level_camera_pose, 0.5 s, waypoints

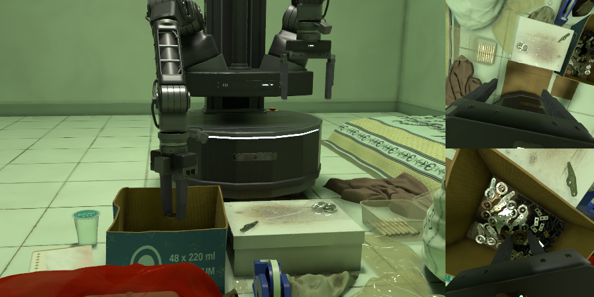R -111 384 1064, 0 100 -6, 75 -4 -66, 36. L 227 131 1297, 0 100 0, -99 0 -12, 110. Camera 511, 0 21 98, 100 -1 0
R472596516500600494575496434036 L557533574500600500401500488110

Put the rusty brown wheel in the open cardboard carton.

R471618515501600492577494436026
